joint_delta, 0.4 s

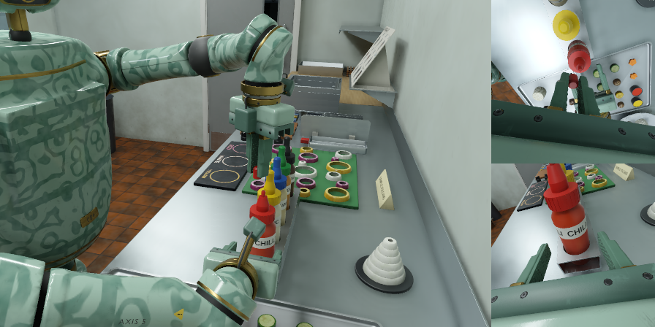R joints 80 37 -96 71 -32 60 -116, 554 -76 985, 0 95 -31, 100 0 -1, 72. L joints 108 -1 -86 56 141 -124 -22, 541 -18 1126, -1 0 -100, 84 -55 -1, 15. Torso joints 343. Base. Camera 666 -598 1387, -23 89 -39, 97 26 2

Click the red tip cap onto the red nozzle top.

R500501500501500500499500 L486479497463472520500492 B500500500
